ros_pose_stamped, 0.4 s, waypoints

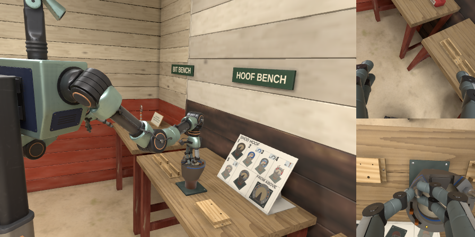R 608 -360 177, 0 0 -100, 51 86 0, 2, tips 0 -10 145, 12 10 146, -12 9 147. L 545 235 279, 67 -1 -75, 27 -93 25, 126, tips 0 75 145, 12 -74 147, -12 -74 147. Base. Camera -456 -837 675, 86 46 -22, 48 -87 4
right_pose: {position: {x: 0.6078, y: -0.3602, z: 0.1773}, orientation: {x: -0.267, y: -0.964, z: 0.000, w: 0.001}}
right_gripper: {position: 0.0023}
right_thumb: {thumb_x: 0.0000, thumb_y: -0.0098, thumb_z: 0.1451}
right_index: {index_x: 0.0115, index_y: 0.0103, index_z: 0.1462}
right_middle: {middle_x: -0.0115, middle_y: 0.0089, middle_z: 0.1465}
left_pose: {position: {x: 0.5452, y: 0.2348, z: 0.2794}, orientation: {x: 0.918, y: 0.174, z: 0.349, w: 0.069}}
left_gripper: {position: 0.1261}
left_thumb: {thumb_x: 0.0000, thumb_y: 0.0749, thumb_z: 0.1454}
left_index: {index_x: 0.0115, index_y: -0.0741, index_z: 0.1466}
left_middle: {middle_x: -0.0115, middle_y: -0.0739, middle_z: 0.1467}
base: {forward: 0.0000, left: 0.0000, turn_left: 0.000}

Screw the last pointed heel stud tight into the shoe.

right_pose: {position: {x: 0.6059, y: -0.3578, z: 0.1770}, orientation: {x: -0.649, y: -0.761, z: 0.000, w: 0.003}}
right_gripper: {position: 0.0000}
right_thumb: {thumb_x: 0.0000, thumb_y: 0.0033, thumb_z: 0.1391}
right_index: {index_x: 0.0115, index_y: 0.0001, index_z: 0.1422}
right_middle: {middle_x: -0.0115, middle_y: -0.0012, middle_z: 0.1425}
left_pose: {position: {x: 0.5446, y: 0.2346, z: 0.2799}, orientation: {x: 0.918, y: 0.174, z: 0.349, w: 0.069}}
left_gripper: {position: 0.1259}
left_thumb: {thumb_x: 0.0000, thumb_y: 0.0745, thumb_z: 0.1459}
left_index: {index_x: 0.0115, index_y: -0.0733, index_z: 0.1464}
left_middle: {middle_x: -0.0115, middle_y: -0.0732, middle_z: 0.1469}
base: {forward: 0.0002, left: 0.0007, turn_left: 0.000}
